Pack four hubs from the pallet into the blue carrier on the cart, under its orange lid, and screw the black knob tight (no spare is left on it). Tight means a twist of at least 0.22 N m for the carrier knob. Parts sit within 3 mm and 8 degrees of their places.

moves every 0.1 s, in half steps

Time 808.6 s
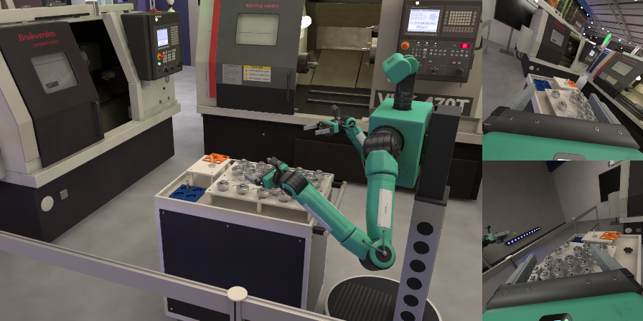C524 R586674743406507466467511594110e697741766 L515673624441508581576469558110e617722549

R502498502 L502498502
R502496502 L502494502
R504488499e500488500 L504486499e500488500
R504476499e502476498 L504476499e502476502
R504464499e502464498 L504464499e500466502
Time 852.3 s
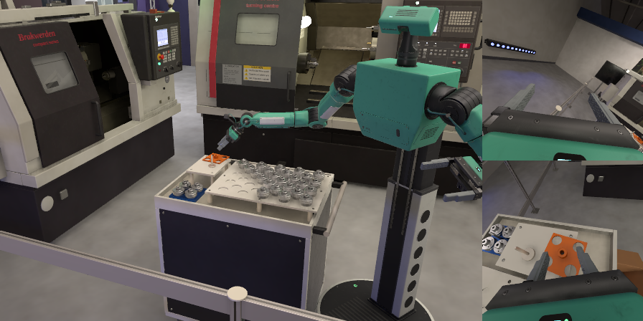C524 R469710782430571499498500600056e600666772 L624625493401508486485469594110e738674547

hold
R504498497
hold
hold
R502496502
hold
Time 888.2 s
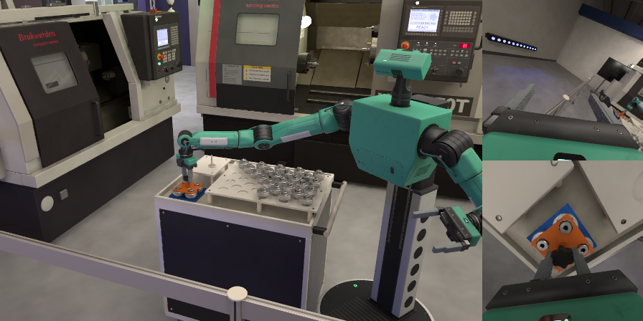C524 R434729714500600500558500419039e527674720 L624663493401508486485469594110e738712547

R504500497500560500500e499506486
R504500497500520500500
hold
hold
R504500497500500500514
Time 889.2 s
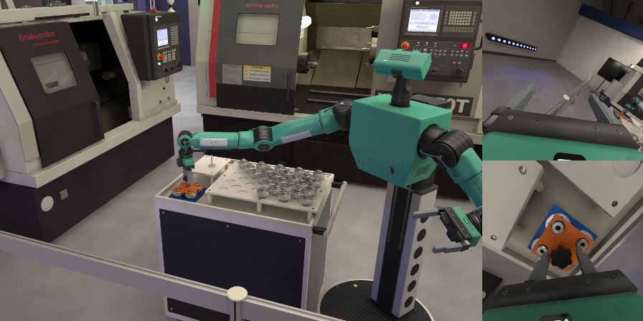C524 R434729713500600500548500412053e527675719 L624663493401508486485469594110e738712547

R502498502500404500500
R502498502500396500500
R502496502500396500500
R502496500500394502500
R502496500500394502500
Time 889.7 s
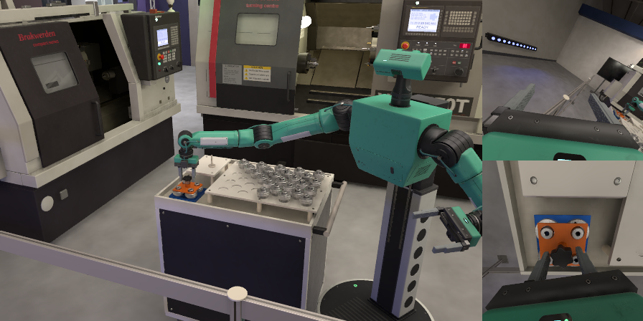C524 R434729713500600500600500492053e527674721 L624663493401508486485469594110e738712547

R502498502500394500500
R502496502500396500500
R502496500500396500500e497496494
R502498500500394500500
R504498499500394500500
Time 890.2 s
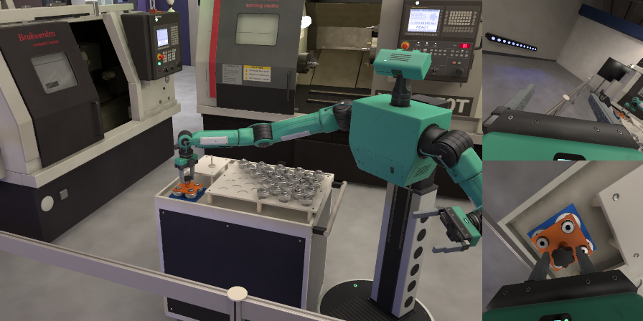C524 R434729713500600500568500574053e526672722 L624663493401508486485469594110e738712547

R503496504500394500500
R502498502500394500500
R502498500500394500500
R504496499500396500500
R502496502500396500500
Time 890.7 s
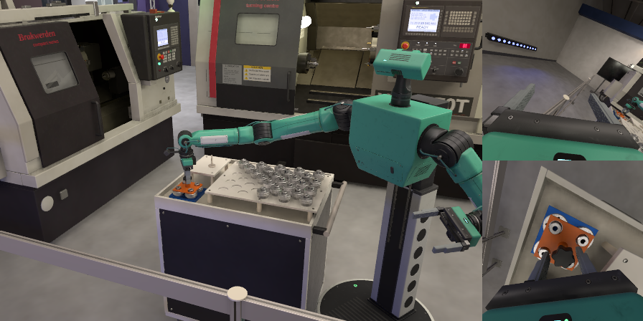C524 R434729713500600500464500593053e526670724 L624663493401508486485469594110e738712547

R502498502500394500500
R502496502500394500500e499500496
R504496501500394500500
R504498499500396500500
R502498500500396500500
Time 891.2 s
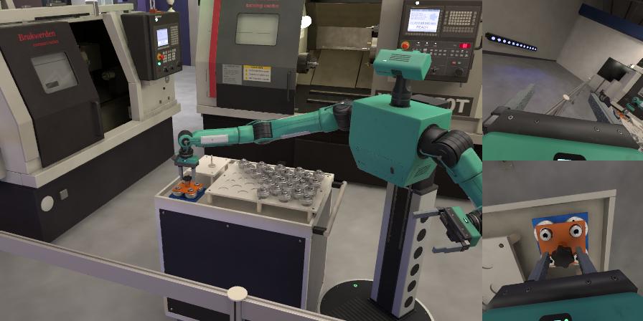C524 R434729713500600500405500530053e526670725 L624663493401508486485469594110e738713547

R502498500500394500500
R502498502500394500500
R502496502500394500500
R502496502500394500500
R504496499500420500500
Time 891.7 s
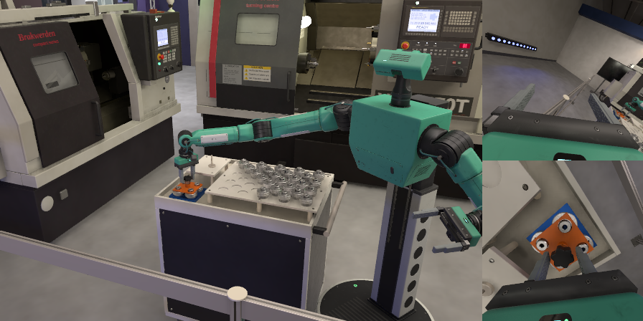C524 R434729713500600500424500435053e526668726 L624663493401508486485469594110e738713547

R504498499500462500500
hold
R502498500
R502496500500500500460
R502496502500500500460
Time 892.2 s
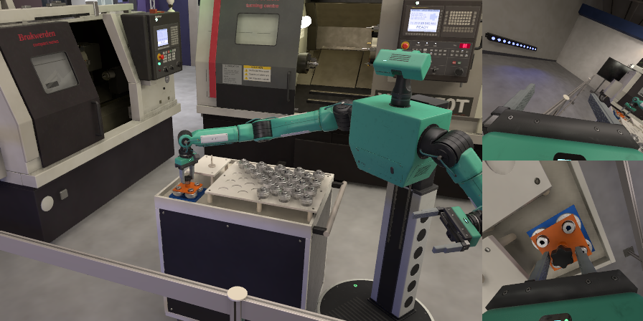C524 R434729713500600500436500423052e526668726 L624663493401508486485469594110e738713547

R504498501500500500460
R502498500500500500490
R502498500500524500490
R502498500500568500490
R502498500500596500500e502510487
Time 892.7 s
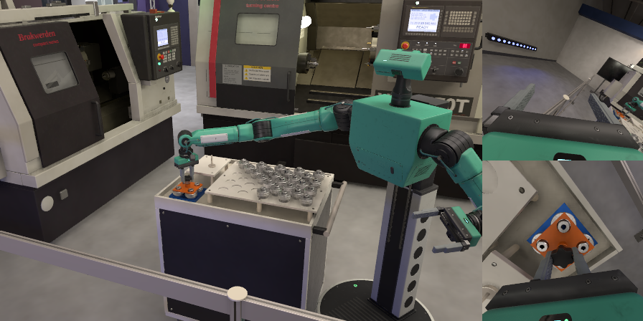C524 R434729713500600500415500448039e526668725 L624663493401508486485469594110e738713547

R504498499500604500500
R504498499500606500500
R504498499500606500500
R504498499500606500500
R504500499500606502500
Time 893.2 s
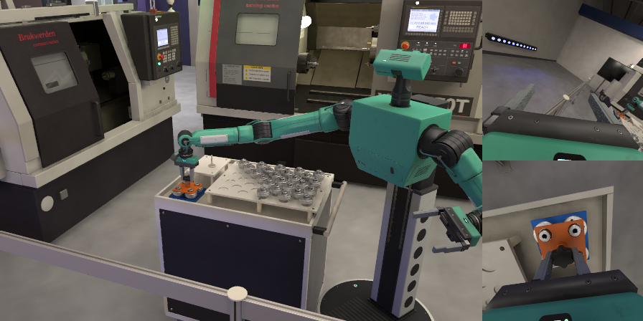C524 R434729713500600500410500544039e526669724 L624663493401508486485469594110e738713547

R504500499500606502500
R504500499500606502500
R504500499500606502500
R504500499500606502500e500510490
R504500499500606502500
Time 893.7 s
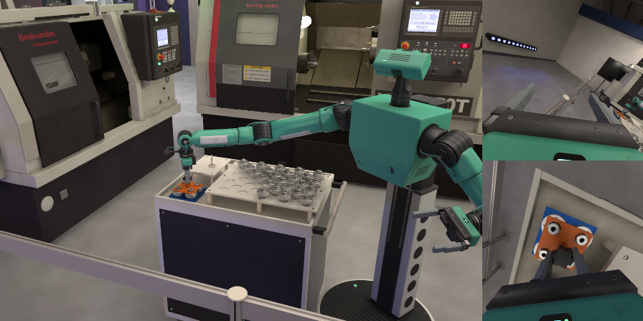C524 R434729713500600500490500599039e526671723 L624663493401508486485469594110e738712547

R504500499500606502500
R504500499500606502500
R504500499500606502500
R504500499500606500500
R504500497500606500500
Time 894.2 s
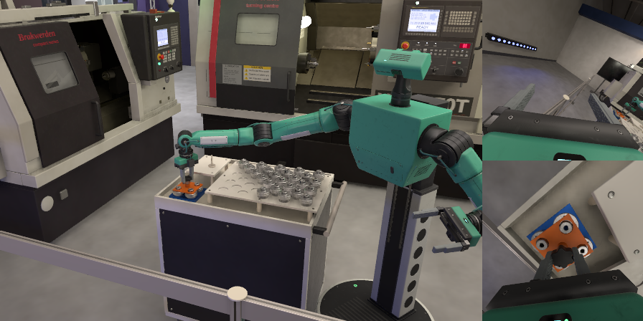C524 R434729713500600500579500561039e526672722 L624663493401508486485469594110e738712547

R504500497500606500500e499508486
R504500497500606500500
R504500499500604500500
R504500499500604500500
R504500497500606500500
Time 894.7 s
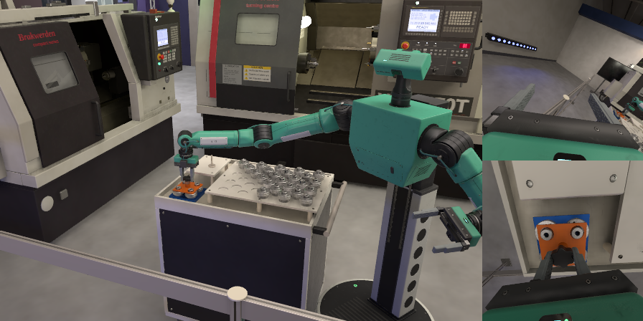C524 R434729714500600500594500466039e526673721 L624663493401508486485469594110e738712547

R504500497500606500500
R504500497500606500500e501508484
R504500497500606500500
R504500497500582500500
R504500497500538500500
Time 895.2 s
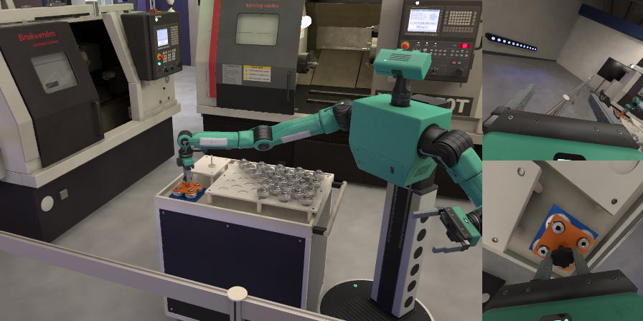C524 R434729714500600500535500406039e526675719 L624663493401508486485469594110e738712547

R504500497500510500500
hold
hold
R504500497500498500514
hold
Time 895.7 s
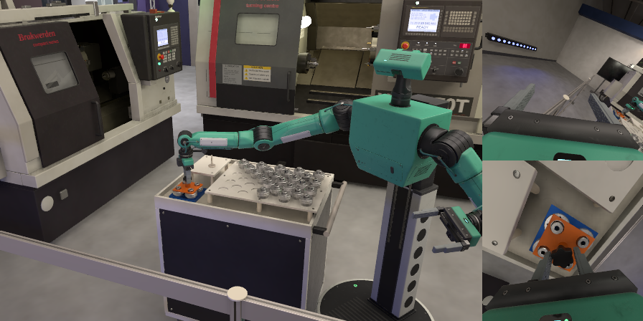C524 R434729714500600499534499406044e526675718 L624663493401508486485469594110e738712547

hold
hold
R504498501500476500500
R504498501500434500500
R502498502500404500500
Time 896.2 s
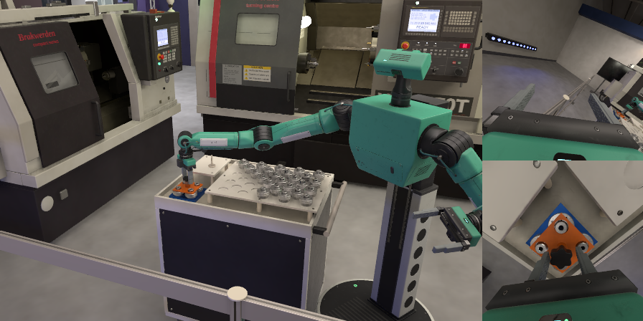C524 R434729713500600500563500422053e527675719 L624663493401508486485469594110e738712547

R502496502500394502500
R502496502500394502500
R502496502500396500500
R502496500500396500500
R502496500500394500500e497496496
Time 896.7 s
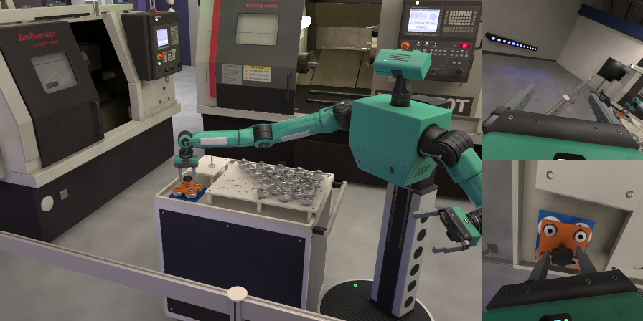C524 R434729713500600500600500501053e527673722 L624663493401508486485469594110e738712547

R502498502500394500500
R504498501500394500500
R502496502500394500500
R502496502500394500500
R502498500500396500500
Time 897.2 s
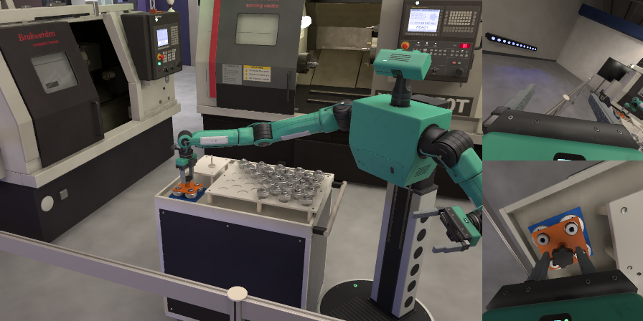C524 R434729713500600500543500590053e526672723 L624663493401508486485469594110e738712547

R502498500500396500500
R502496502500394500500
R504496501500394500500e500500498
R504498501500394500500
R502498500500394500500
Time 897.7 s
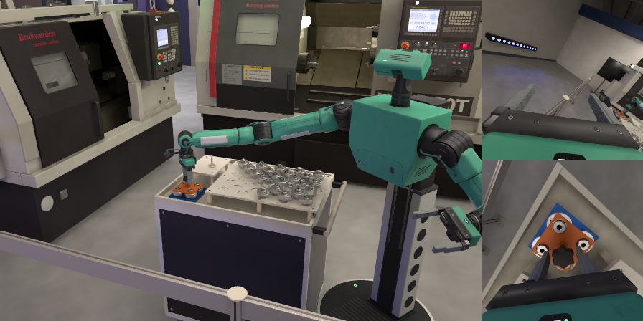C524 R434729713500600500447500585053e526671723 L624663493401508486485469594110e738712547

R502496500500396500500
R502496502500396500500
R502498502500394500500
R502498500500394500500
R504498499500394500500
